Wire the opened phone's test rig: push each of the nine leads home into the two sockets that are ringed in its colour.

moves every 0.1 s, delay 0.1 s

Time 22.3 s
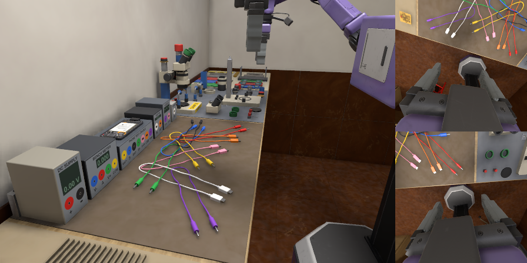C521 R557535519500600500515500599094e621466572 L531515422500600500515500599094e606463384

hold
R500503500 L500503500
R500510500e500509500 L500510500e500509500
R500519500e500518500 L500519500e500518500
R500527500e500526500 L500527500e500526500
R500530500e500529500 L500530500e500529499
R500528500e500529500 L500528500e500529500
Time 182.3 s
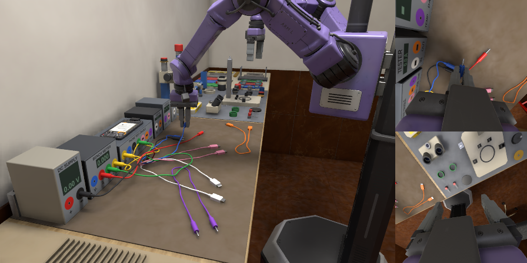C521 R564540578500600500554500584094e643484605 L487587494500600509600500496011e535480444

L474485431501472500500
L471495423501468500500
L470499420501467500500
L469500419500467500500
L469500418500467500500
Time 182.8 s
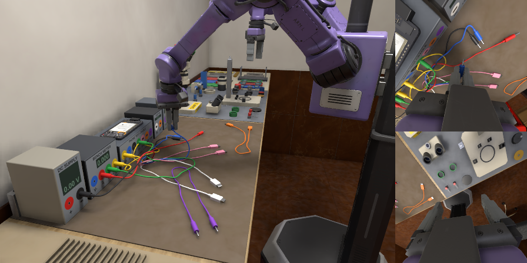C521 R564540578500600500554500584094e643484605 L475583465496599511593499536011e539479430

L470501418500467500500e501509474
L470500418500466501500e499512476
L470501418500466501500e497514478
L469500419500466501500e495517481
L469500419499467501500e492520483
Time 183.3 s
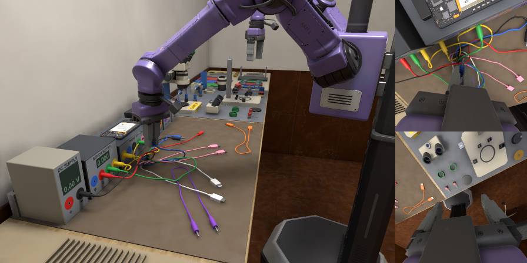C521 R564540578500600500554500584094e643484605 L463583433492599509567499574011e538484421

L469500420499467501500
L468500424499469501500
L467500431500471501500
L468503450500478501500
L472508469500485501500
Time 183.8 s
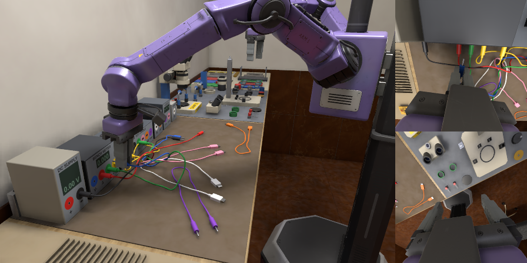C521 R564540578500600500554500584094e643484605 L449584403489599505530499596011e532495416

L480518486
L488525495
L494525498
L497520499
L499512500
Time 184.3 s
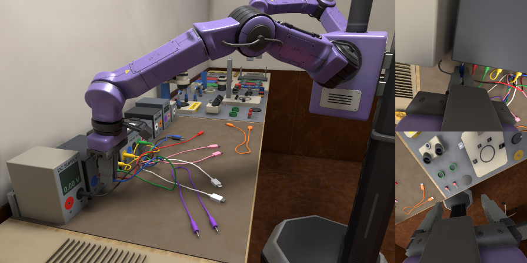C521 R564540578500600500554500584094e643484605 L445591401488599504525500597011e527505417

hold
hold
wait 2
L497500501
L494500502
L492500503
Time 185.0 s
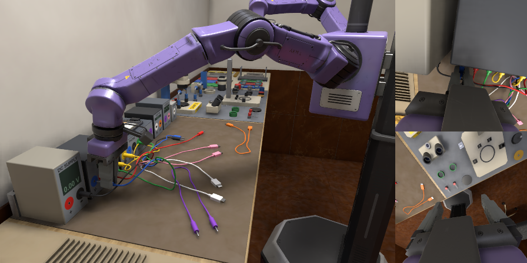C521 R564540578500600500554500584094e643484605 L444593401488599504526500597011e527507417

L491500503
hold
L496499501
hold
hold
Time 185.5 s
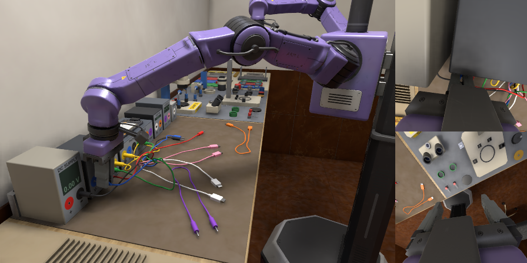C521 R564540578500600500554500584094e643484605 L442593402488599504525500597011e525510418

hold
L497500501
L493500502
L487500503
L483500505
L484500504
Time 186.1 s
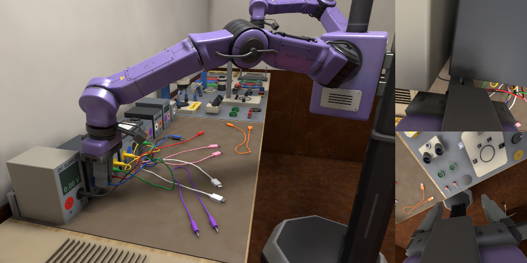C521 R564540578500600500554500584094e643484605 L441593402489599503526499597011e524514420

L485500504
L487500503500500502500
hold
L492500502
L495501501
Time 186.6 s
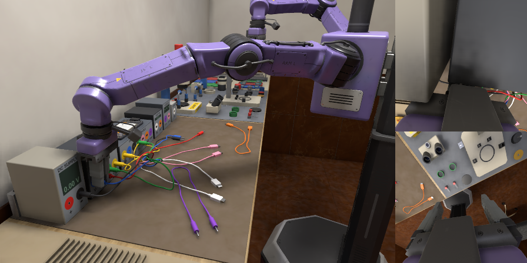C521 R565540578500600500554500584094e643484605 L439593402491600503526499597011e522519422

L498501500
L501501500
L501500500
hold
hold
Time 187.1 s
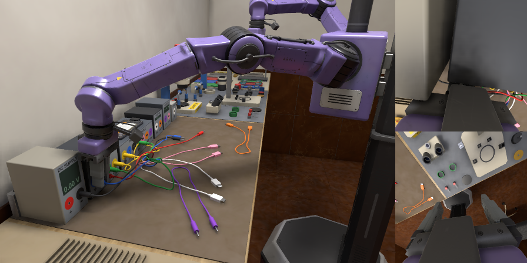C521 R564540578500600500554500584094e643484605 L439593402489599503526500597011e524514421

hold
hold
L501500501500500501510
L501500501500500501508
hold
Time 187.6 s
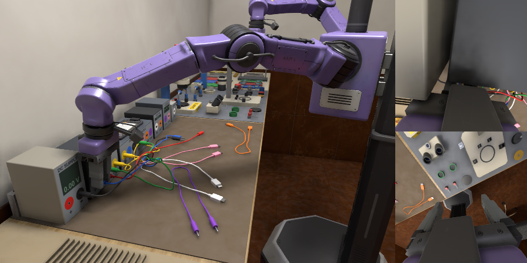C521 R564540578500600500554500584094e643484605 L440593403488599503526500597019e524513420

hold
L500498499
L500495499
L503487499
L508477499
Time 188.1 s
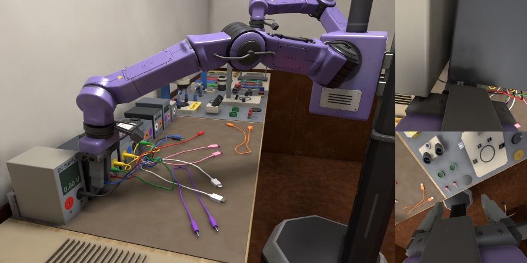C521 R564540578500600500554500584094e643484605 L440591402488599503526500597019e524512420

L515473504501504501500
L523476514501510502500
L530484530501518503505
L536491547502527504500
L539496561503534505500
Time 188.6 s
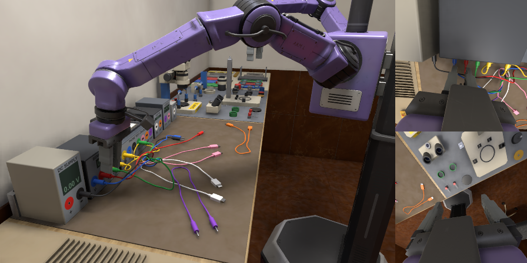C521 R564540578500600500554500584094e643484605 L448583409485599506540500592024e532495416

L541498569504538505500
L541500573504540505500
L541500574505541504500
L541500575506541504500e515492487
L541500575507541503500e511499486
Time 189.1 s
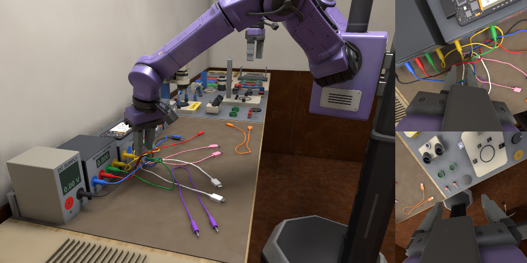C521 R564540578500600500554500584094e643484605 L464583437485597520581500558024e542485412

L540500575507541503500e505504487
L540500574507541502500
L540500574508541501500
L541500574508541500500
L541501574508541499500
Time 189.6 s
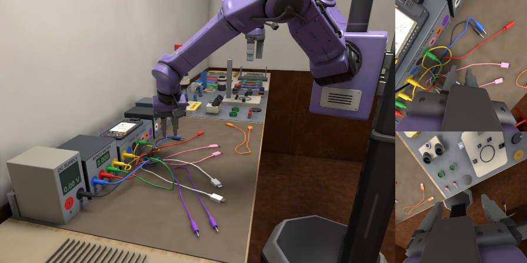C521 R564540578500600500554500584094e643484605 L482583469499594535600500501024e542487409

L540502574508541499500
L539506572508540498500
L537510568507537498500
L531512556506531497500
L522511540505522498500
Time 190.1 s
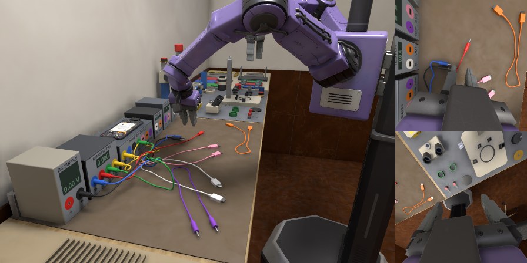C521 R564540578500600500554500584094e643484605 L495585493518591538590500456024e533493418

L513508523503513498500
L506504511
hold
hold
hold
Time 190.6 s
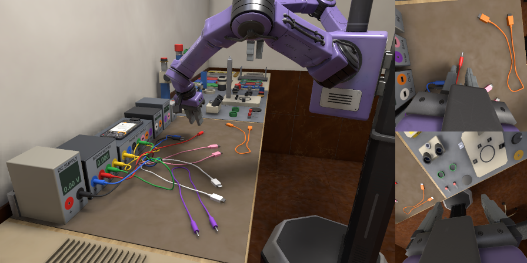C521 R564540578500600500554500584094e643484605 L499587499524589538584500446024e530495421

hold
L500505501501500500496
L501512503501501499500
L504524508502501499500
L507534512
L508534513501501499500
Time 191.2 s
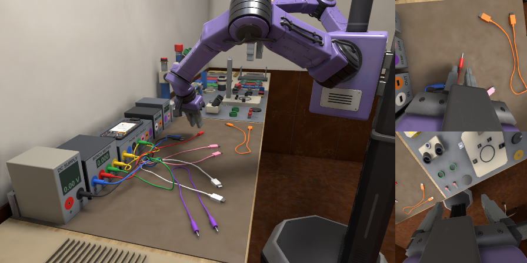C521 R564540578500600500554500584094e643484606 L500593501526589539583500445020e527498423

L507527511
L504516506
hold
L501502501
hold
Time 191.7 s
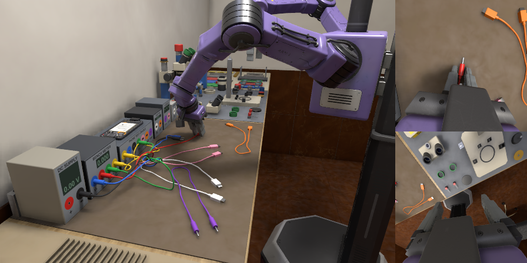C521 R564540578500600500554500584094e643484605 L501600504526588539583500444020e525502427

hold
L500500500500500500481
hold
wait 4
L500494500
L500487500
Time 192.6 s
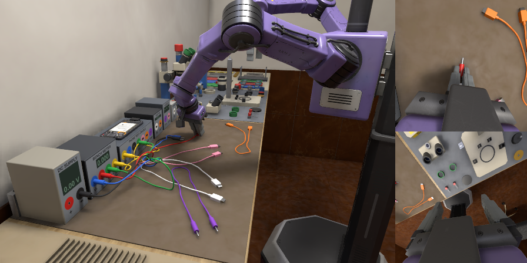C521 R564540578500600500554500584094e643484605 L501600504526588539583500444011e525502427

L499471498500499500500
L498458495500497500500
L492454483500492500500
L486460468500485500500
L478475451500477500500
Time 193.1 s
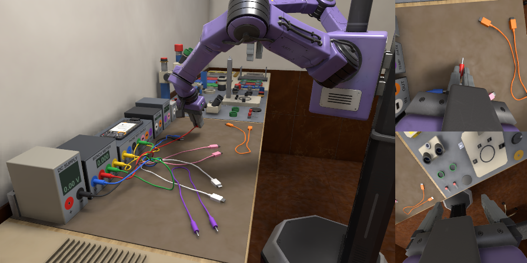C521 R564540578500600500554500584094e643484606 L500588501524588540586500448011e531495420

L471487438500470500500
L468496430500467500500
L466500428500465499500
L466501427500464499500e529493472
L466502427499464499500e525480490
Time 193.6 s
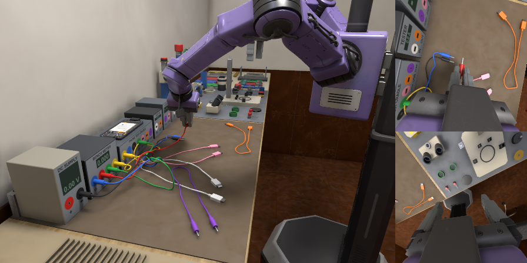C521 R564540578500600500554500584094e643484606 L488583477506588547599500486011e542494403

L465501425499463500500e520469506
L464500424499463500500e514468515
L464499423499463501500e510475514
L464500424499464501500e505483513
L464500425499464501500e499488514
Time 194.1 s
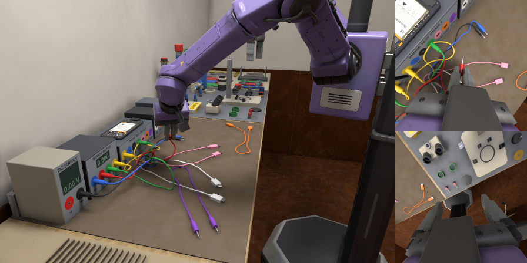C521 R564540578500600500554500584094e643484605 L475583448484588545594499535011e548484405

L465500425499464500500e493491518
L465500425499464500500e488495521
L465499426499464500500e485500519
L465500426499464501500e483507514
L465500427499465501500
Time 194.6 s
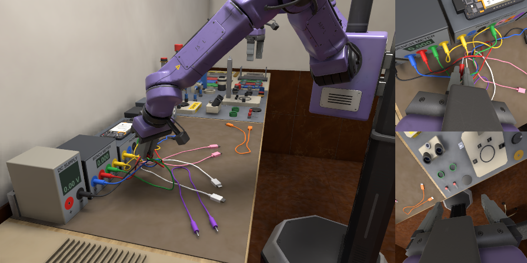C521 R564540578500600500554500584094e643484605 L459583416464588529562499579011e544483412

L467502431499466501500
L471502438500470501500
L479503453500477500500
L486502469500485500500
hold
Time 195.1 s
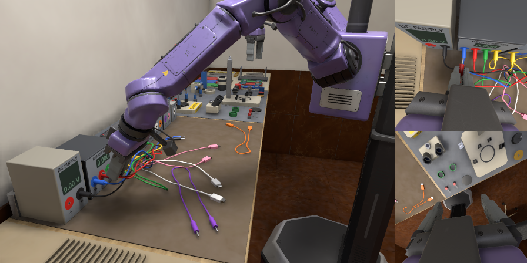C521 R564540578500600500554500584094e643484605 L449584394455588515530499595011e538489413

hold
L499500498499499501500
L500500499
hold
hold
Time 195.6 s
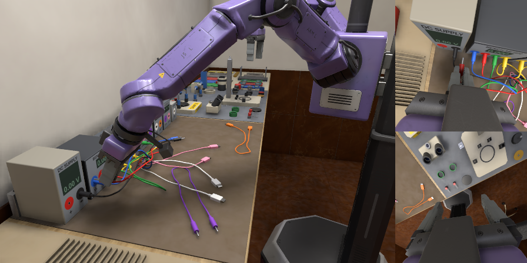C521 R564540578500600500554500584094e643484605 L447584392454588512525500597011e537490413

hold
L499500496
L498500491
L493500479
L487501469
L481505465
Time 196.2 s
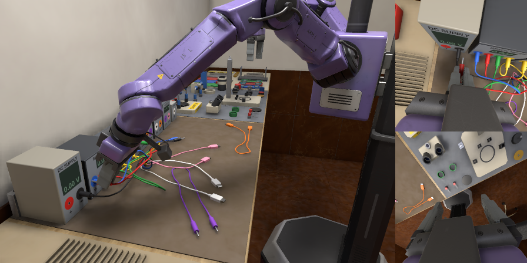C521 R564540578500600500554500584094e643484605 L446584387454588512526500597011e536493411

L478511468
L481517478
L487519488
L493517495
L497511499
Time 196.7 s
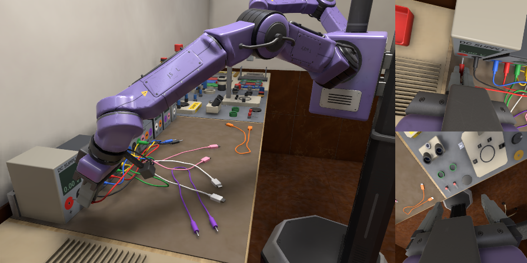C521 R564540578500600500554500584094e643484605 L439591379454588512526500597011e532507408

L499506499
hold
hold
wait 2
L498500501
L495500502
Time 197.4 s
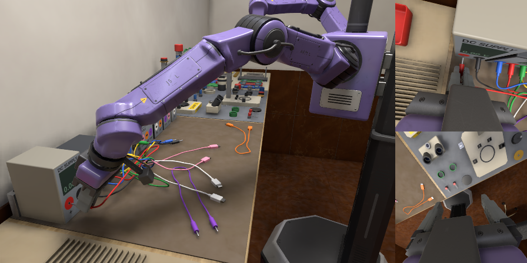C521 R564540578500600500554500584094e643484605 L439592379454588512525500597011e532508408

L492500503
L491500502
L493500501
hold
hold
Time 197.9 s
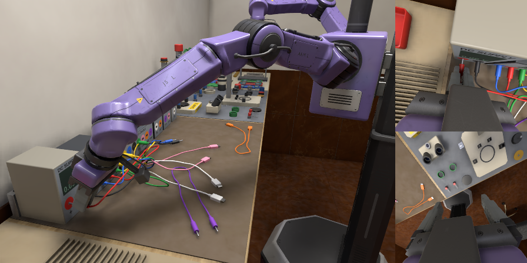C521 R564540578500600500554500584094e643484605 L436592379454588512525500597011e530511409

L499500500500500500500
hold
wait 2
L496500501
L493500502
L487500504
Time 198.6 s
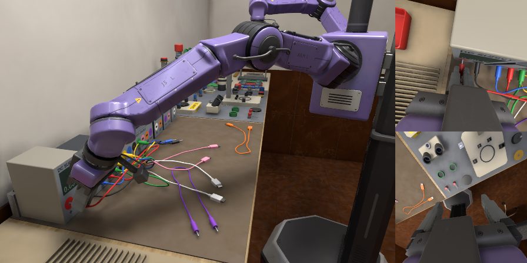C521 R564540578500600500554500584094e643484605 L436592379455588512526500597011e530512409

L482500505
L483500504
L485500504
hold
hold
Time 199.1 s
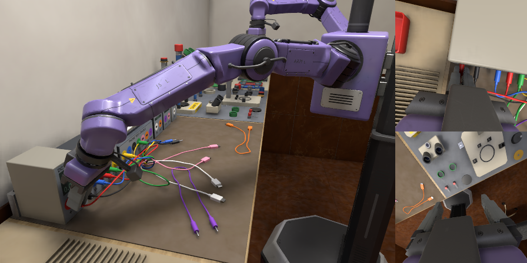C521 R565540578500600500554500584094e643484605 L433592380457589512526500597011e528518410

L491500502
L494500502
L497500501
L501500500
hold
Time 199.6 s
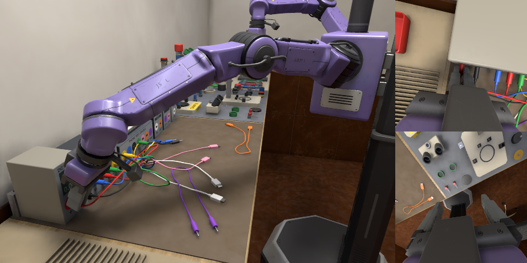C521 R564540578500600500554500584094e643484605 L433592380456589511526500597011e528516410

hold
L500500501
hold
hold
L500500501501501500510
L500500501501501500508
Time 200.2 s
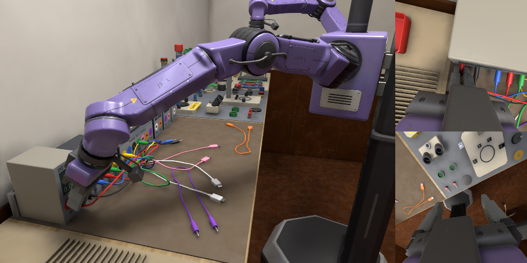C521 R564540578500600500554500584094e643484605 L433592380455588512526500597021e529514410

hold
L500500500500500500500
L500498500
L501495500
L503488500
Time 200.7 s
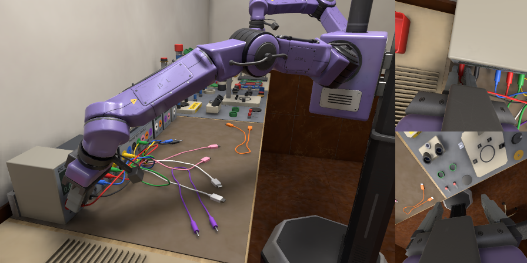C521 R564540578500600500554500584094e643484605 L433591380455588512526500597019e529515409

L508479499
L514476505500504499500
L520478515499511498500
L524486533498522495505
L526493551496533493500e506471510
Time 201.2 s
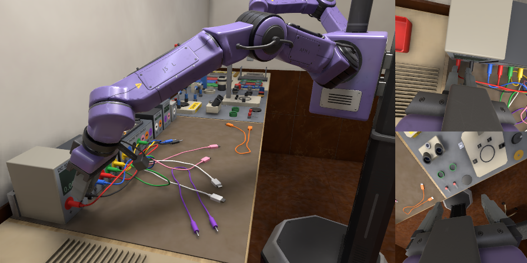C521 R564540578500600500554500584094e643484605 L439584384457589516535500594024e532504409

L526497566495541491500
L526499576493546491500
L526499580492548491500
L526500581491549492500
L527500581490549493500
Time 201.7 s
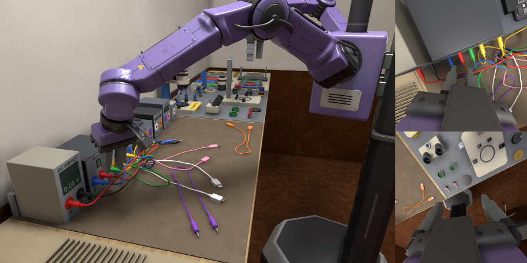C521 R564540578500600500554500584094e643484605 L449583411480595525581501559024e533494417

L527501581490549494500
L526500581489549496500
L526500581489549497500
L526500581489549499500e500483547
L526500581489548500500e502484549
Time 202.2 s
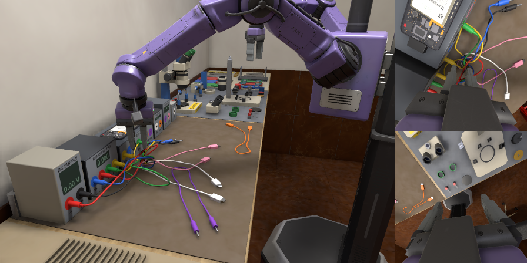C521 R564540578500600500554500584094e643484605 L459583443500599516600501495024e532487432

L526501580489548502500
L526502580489548504500
L526505577490547505500
L524509573492544506500
L520510560494536505500
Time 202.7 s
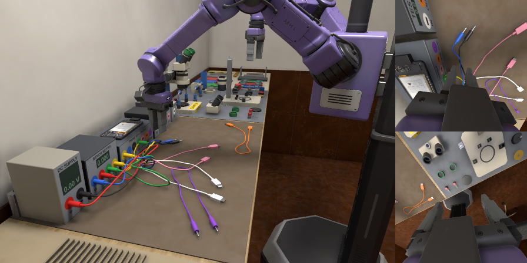C521 R564540578500600500554500584094e643484605 L469584474500600500577500436024e534482451

L514509543496526504500
L508506525498515503500
hold
hold
hold
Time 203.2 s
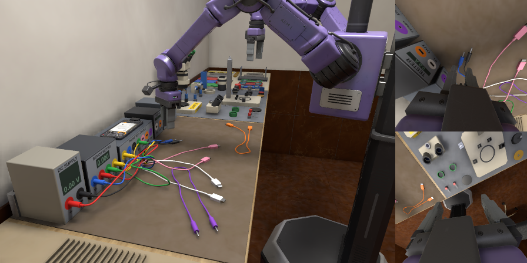C521 R564540578500600500554500584094e643484605 L473587485496600497559500419024e535482457

hold
L497500500501503499496
L495501499502506498500
L493506498502509497500
L492513498502509496500
L494527498
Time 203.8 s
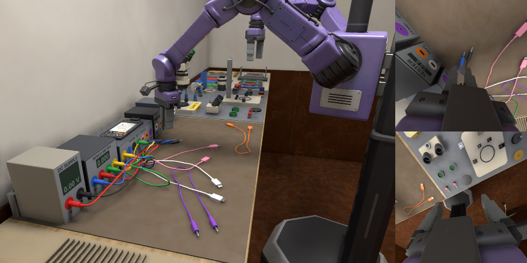C521 R564540578500600500554500584094e643484605 L472588485498600499554500416020e533484455

L497538499501504498500
L499539500
L500530500
L500517500
L501508500
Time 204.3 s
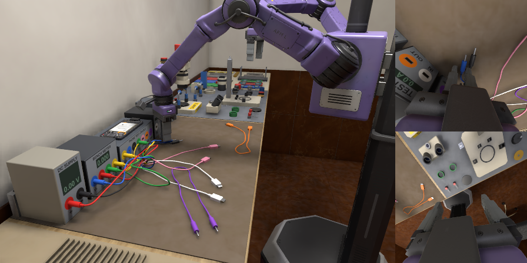C521 R564540578500600500554500584094e643484605 L470600485501600500550499413020e528492456

hold
hold
hold
L500500500500500500481
hold
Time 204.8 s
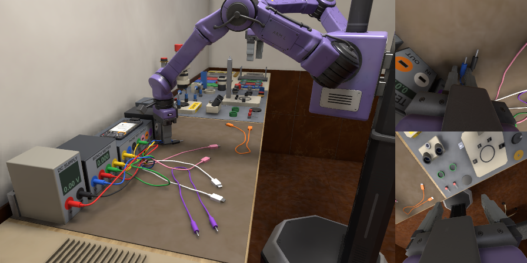C521 R564540578500600500554500584094e643484605 L470602485500600500550500413011e528493456

hold
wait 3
L500494500
L500487500
L500470499500498500500
L500456497500496500500
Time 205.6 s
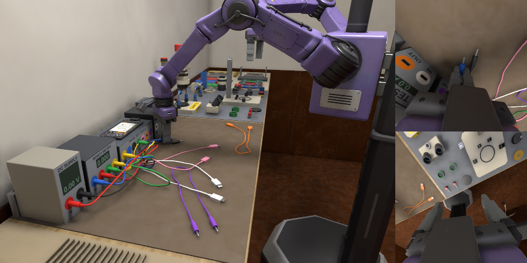C521 R564540578500600500554500584094e643484605 L470598485500600500550500413010e529491455

L499452491500486500500
L498457485500476500500
L497472477500463500500
L495485471500454500500e510488504
L494495467500448500500
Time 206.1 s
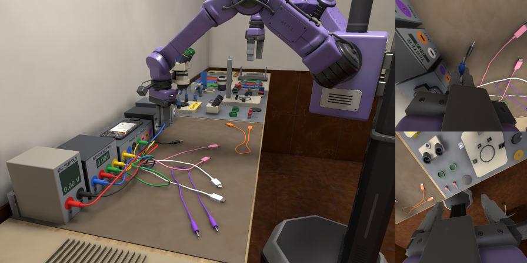C521 R564540578500600500554500584094e643484605 L469583479500600500576500435010e534482452

L494499466500445500500
L494499466500444500500
L495499466500444500500
L495499465500445499500
L495500465500445499500
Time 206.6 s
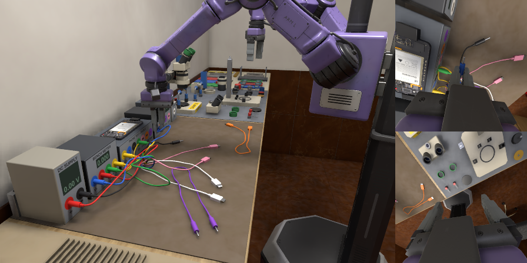C521 R564540578500600500554500584094e643484605 L467583465500600501600500506010e536481454

L494500465500445500500
L494500466499444500500
L494500466499444500500
L494500466500445500500
L491500469500448500500
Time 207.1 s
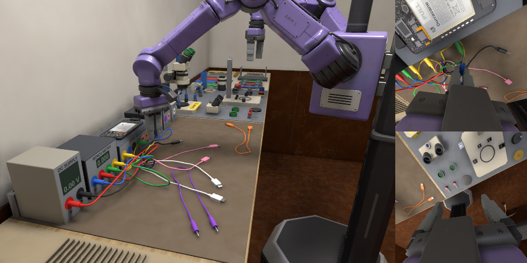C521 R564540578500600500554500584094e643484605 L465583452500600500568500573010e535482455

L488500473500453501500e492511504
L485504481500464500500e489515504
L483508490500477500500
L486518496500488500500
L490525499
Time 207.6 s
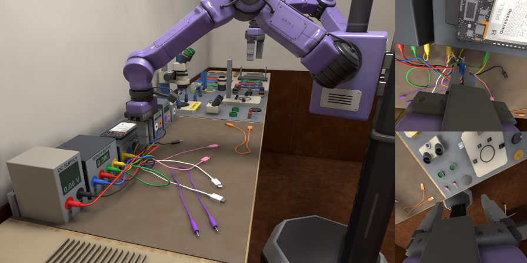C521 R564540578500600500554500584094e643484605 L459585445500600500527500596010e531488456

L495526500
L498520500
L499512500500500501500
L500506500
hold
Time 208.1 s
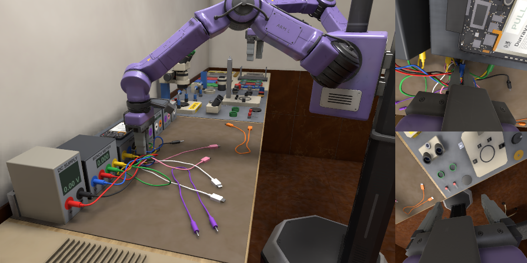C521 R564540578500600500554500584094e643484605 L458592445500600500526500597010e528492456

hold
hold
L497500501
L494500502
L491501502
L491501502
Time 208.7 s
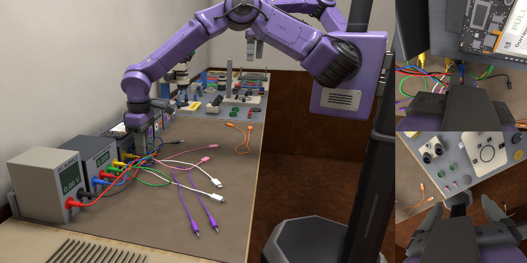C521 R564540578500600500554500584094e643484605 L457592445500600500526500597010e527493456

L493501502
L496501501
hold
hold
hold
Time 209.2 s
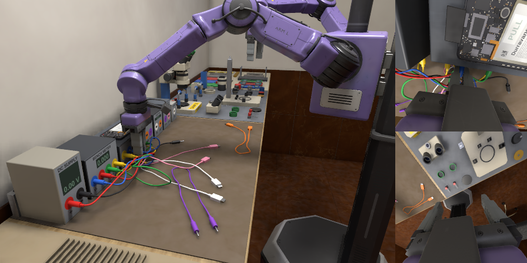C521 R564540578500600500554500584094e643484605 L455593445500600500526500597010e527495456

L496500501
L493500502
L488500503
L483500505
L484500504
L486500504
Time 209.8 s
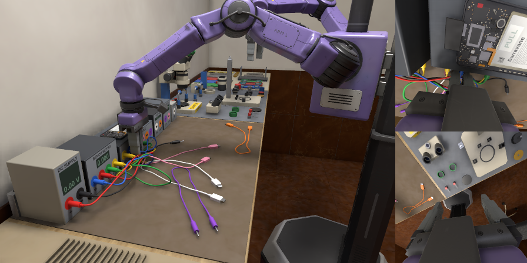C521 R564540578500600500554500584094e643484605 L452593446501600500526500597010e525498455

hold
hold
L492501502
L496501501
L499501500
